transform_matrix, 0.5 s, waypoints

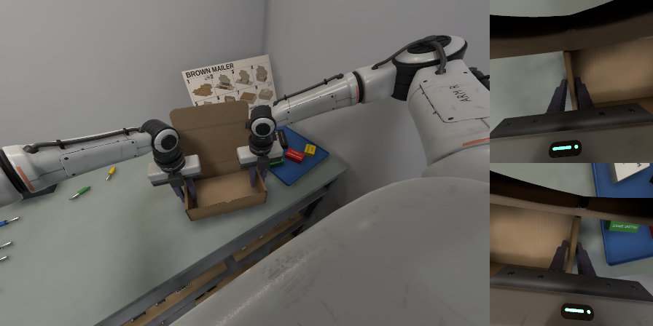R 420 -262 16, 0 0 -100, -28 -96 0, 24. L 483 -31 21, 0 0 -100, -27 -96 0, 24. Base. Head -31 48. Camera 137 -41 515, 57 -34 -74, -52 -86 0
right matrix: 0.959 -0.283 0.002 0.420 -0.283 -0.959 -0.002 -0.262 0.003 0.001 -1.000 0.016; gripper: 0.024
left matrix: 0.963 -0.270 -0.002 0.483 -0.270 -0.963 -0.003 -0.031 -0.001 0.003 -1.000 0.021; gripper: 0.024
base: 0.000 0.000 0.000
head: -0.541 0.839

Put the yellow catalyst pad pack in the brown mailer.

right matrix: 0.959 -0.283 0.001 0.424 -0.283 -0.959 -0.001 -0.272 0.001 0.001 -1.000 0.105
left matrix: 0.963 -0.270 -0.002 0.485 -0.270 -0.963 -0.002 -0.019 -0.002 0.002 -1.000 0.103
